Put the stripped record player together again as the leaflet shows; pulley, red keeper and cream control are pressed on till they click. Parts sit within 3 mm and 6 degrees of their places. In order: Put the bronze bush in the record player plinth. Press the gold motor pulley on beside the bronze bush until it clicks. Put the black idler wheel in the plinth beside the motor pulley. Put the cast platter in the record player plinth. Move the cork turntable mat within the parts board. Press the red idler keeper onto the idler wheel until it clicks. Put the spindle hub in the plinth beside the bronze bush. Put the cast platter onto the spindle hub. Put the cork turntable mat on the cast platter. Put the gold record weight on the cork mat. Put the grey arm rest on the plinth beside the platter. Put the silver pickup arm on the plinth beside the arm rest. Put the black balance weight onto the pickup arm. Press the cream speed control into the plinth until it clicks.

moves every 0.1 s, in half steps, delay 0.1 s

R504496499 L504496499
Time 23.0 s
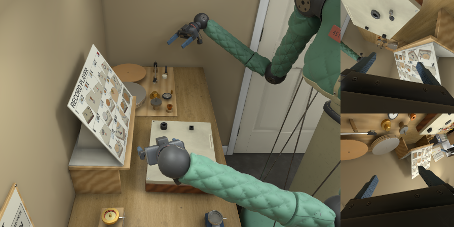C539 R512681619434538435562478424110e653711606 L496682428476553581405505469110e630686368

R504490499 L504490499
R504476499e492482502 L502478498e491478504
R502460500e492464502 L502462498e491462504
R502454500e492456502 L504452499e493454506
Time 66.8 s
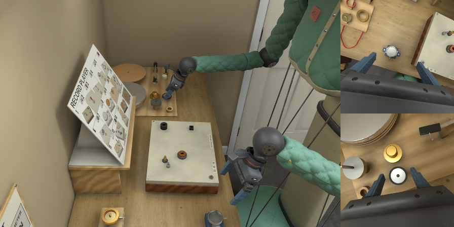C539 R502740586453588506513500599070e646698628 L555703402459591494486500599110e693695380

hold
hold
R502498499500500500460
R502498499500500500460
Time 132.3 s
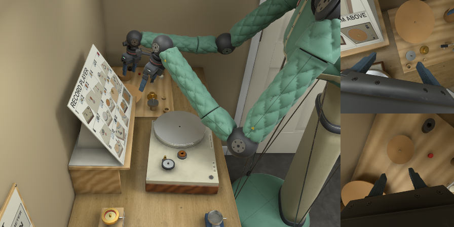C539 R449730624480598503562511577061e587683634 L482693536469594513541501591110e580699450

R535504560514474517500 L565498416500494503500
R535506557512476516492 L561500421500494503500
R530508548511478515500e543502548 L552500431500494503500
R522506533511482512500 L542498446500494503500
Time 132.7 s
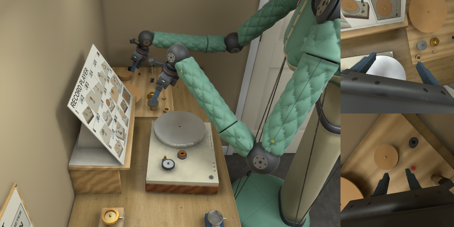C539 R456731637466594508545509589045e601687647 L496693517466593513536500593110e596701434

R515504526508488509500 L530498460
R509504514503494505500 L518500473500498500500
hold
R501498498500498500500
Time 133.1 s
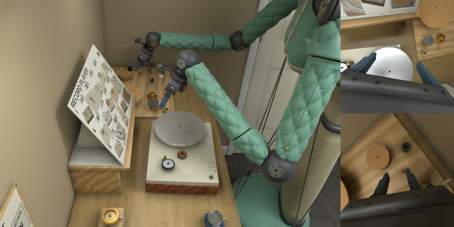C539 R460733642458590510535506594045e608687654 L503693508465593512533500594110e605700425

hold
hold
hold
hold
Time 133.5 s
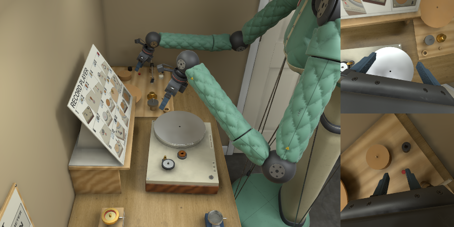C539 R459733642458590509534506594045e608687654 L503693508465593512533500594110e605700426

R503496503
R505496504
hold
hold
hold
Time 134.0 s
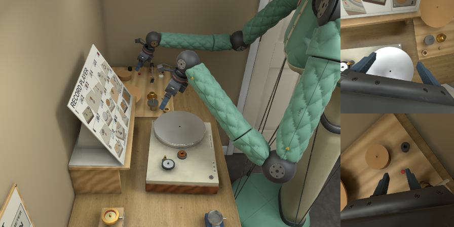C539 R460733643458590509534506594045e609687654 L503693508465593512533500594110e605700426

R500496500e488508474
Re491522450
Re493528435
Re491526434
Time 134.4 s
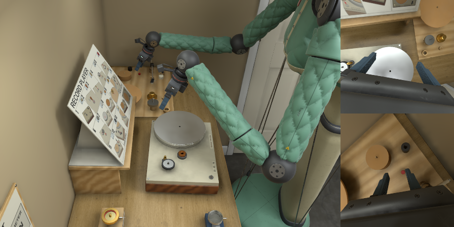C539 R460733643458590509534506594045e609692646 L503693508465593512533500594110e605701426

Re488522431
Re488520429
Re487516430
R503498500e484512436
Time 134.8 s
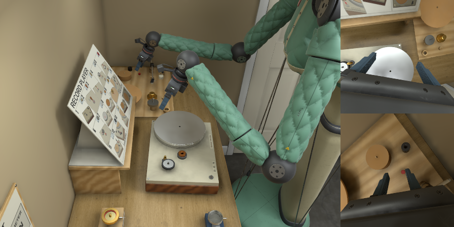C539 R460733643458590509534506594045e609697631 L503693508465593512533500594110e605701426

Re486504461
hold
hold
R508506512506490508493 L511496491
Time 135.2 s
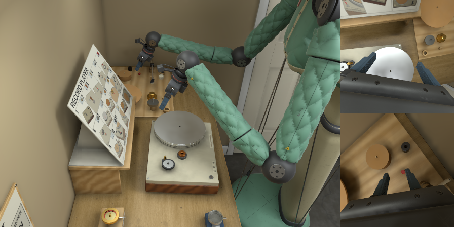C539 R460733643458590509534506594045e608698626 L503693508465593512533500594110e605701426

R513512522512482513487 L521496476500498500500
R511512518511482512500 L534496461500496503500
R505508510509486511500 L545496446500494503500
R503506503506490508500 L556500430500494503500
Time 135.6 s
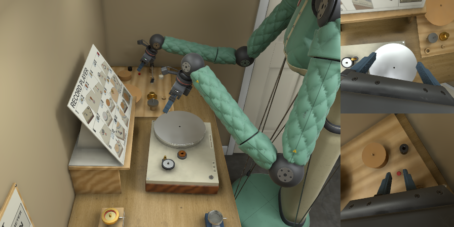C539 R461735646450586510523501597032e614700631 L508693501464593511531501595110e610700421

R502502501 L558502421500494503500
L560508419500492503500
R500500500500498500500 L554518425502492504500
L542530446502492504500
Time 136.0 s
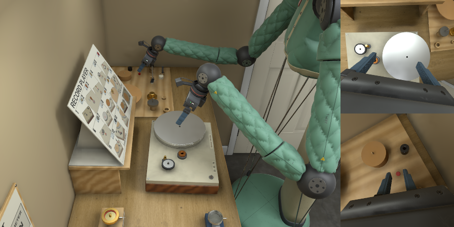C539 R461736646448585510519500598032e616700632 L520695484461592510526500597110e629696407

L527536466500494503500
L515530486499496502500
L505520497
L502510501500498500500
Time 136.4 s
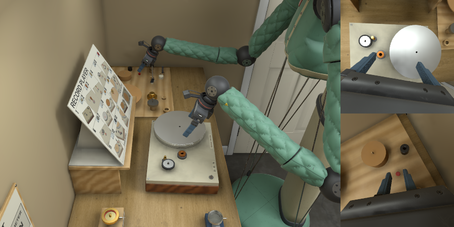C539 R461737646448585510519500598032e616700632 L525702477459591509522500598110e644693401

hold
hold
hold
hold
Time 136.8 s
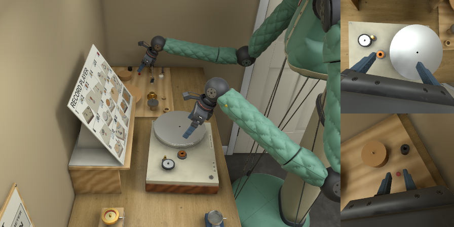C539 R461737646448585510519500598032e616700632 L525703477459591509521500598110e645693402

hold
R502498504
hold
R503498503
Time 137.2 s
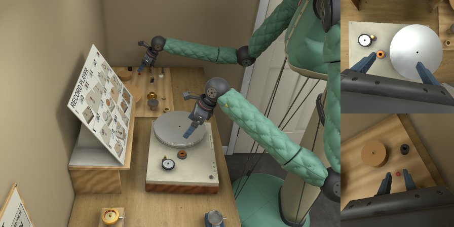C539 R461737646448585510519500598032e616700632 L525703477459591509521500598110e645693402

hold
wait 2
R497508500500500503500
R493518502
R494522500
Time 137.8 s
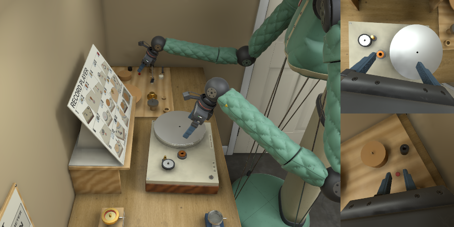C539 R461738646447584510519500598032e616700632 L525703477459591509521500598110e645693402

R499518502
R502514501
R503508503
R502502501
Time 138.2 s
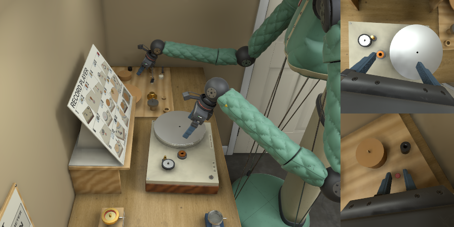C539 R460742646447584510519500598032e615700631 L525703477459591509521500598110e645693402

hold
hold
R503498503500500500468
hold
hold
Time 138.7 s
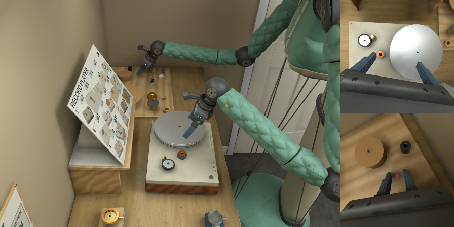C539 R460743646447584510519500598032e615700631 L525703477459591509521500598110e645693402

hold
hold
hold
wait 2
R506472490500498500500
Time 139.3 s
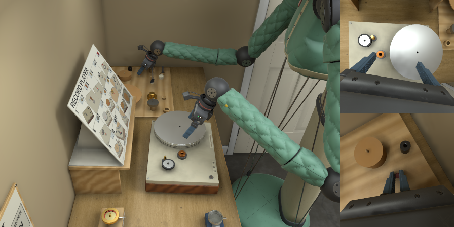C539 R460743646447584510519500598013e615700631 L525703477459591509521500598110e645693402

R514448472500494500500
R523446443500492500500
R534456418499492502500
R540464402497490500500
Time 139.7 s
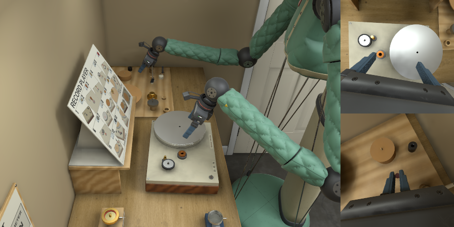C539 R463734637446584508514500599013e618701630 L525703477459591509521500598110e645693402

R540466402498490499500
R539468404500492500500
R537466402500490500500
R539468407500490500500
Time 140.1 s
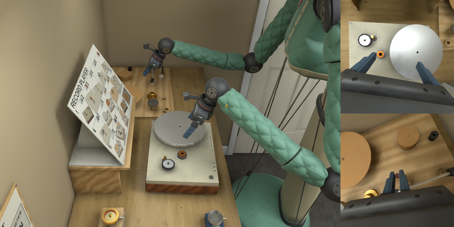C539 R472727615446584504508500600013e624705623 L525703477459591509521500598110e645693402

R539466404500490500500
R540466402498490499500
R540466405500490500500
R541466401500490500500
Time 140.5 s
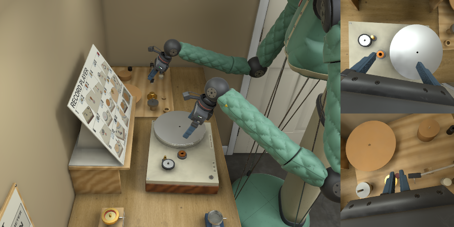C539 R480720593446584500500500600013e629708616 L525703477459591509521500598110e645693402

R539468404500492500500
R537466405500492500500
R538466408497492500500
R536472420498494499500
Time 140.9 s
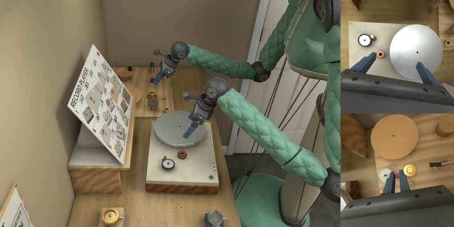C539 R488713571446584497493500600013e632710607 L525703477459591509521500598110e644693402

R529476430500494500500
R522482450500494500500
R513488469500494500500
R508492485
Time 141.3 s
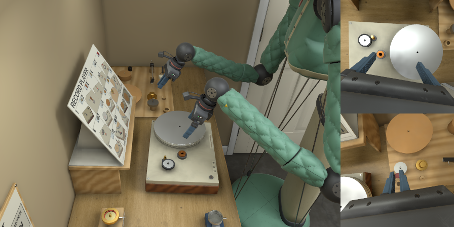C539 R494708558446584494489500599013e633711601 L525703477459591509521500598110e644693402

hold
hold
hold
B500503509
B500509524
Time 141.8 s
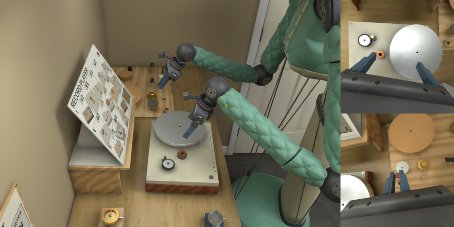C539 R494708556447584494488500599013e633711600 L525703477459591509521500598110e644693402

R503496497500500500500 B500515539
B500520552
B500524562
B500526566
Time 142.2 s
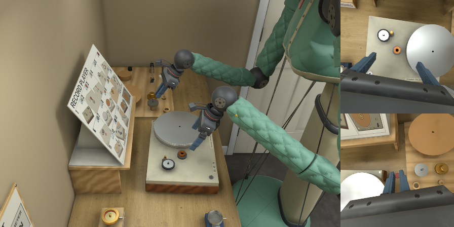C539 R491708531448584487477500597013e624711589 L531703456459591504510500599110e658693394

B500526565
B499523560
B499519551
B500514536
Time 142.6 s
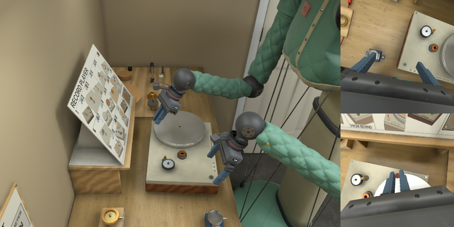C539 R494708480451584477457500590013e610711565 L549703415459591496489500599110e688693383

B500508520
R498500505
hold
hold
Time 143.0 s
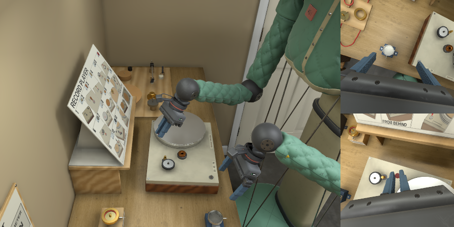C539 R496708469453584474452500588013e609711562 L554703407459591493484500599110e692693382

hold
hold
hold
hold
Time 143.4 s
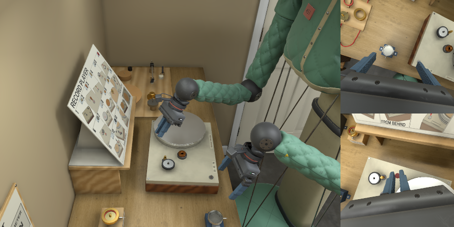C539 R496708469453584474452500588013e609711561 L554703407459591493484500599110e693693381

hold
hold
R511502474500498500500
R524508442500494500500
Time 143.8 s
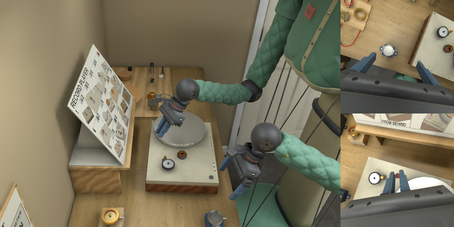C539 R496708470453584474452500588013e609711561 L554703407459591493484500599110e692693381

R531512421500494500500
R532516414498492501500
R530524426498492501500
R522530451500494500500
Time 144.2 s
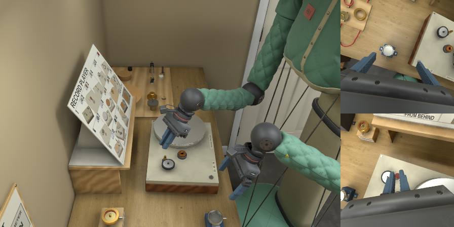C539 R502711453454584472448500585013e610710553 L554703407459591493484500599110e693693381

R512528476500496500500
R506518495498496501500
R504510500
hold
